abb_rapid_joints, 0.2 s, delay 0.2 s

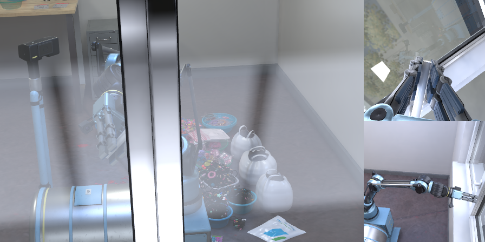R joints 107 31 68 47 22 -93, 39 -977 1349, -1 -97 -25, 72 16 -68, 16. Camera 85 -2171 1927, 8 91 -40, 99 -10 -3
MoveAbsJ [106.7,31.0,68.1,47.1,21.5,-92.8], vmax, fine, tool0;
g_MoveTo 15.9;

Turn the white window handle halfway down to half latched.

MoveAbsJ [106.7,31.0,68.1,48.9,21.1,-94.3], vmax, fine, tool0;
g_MoveTo 46.3;
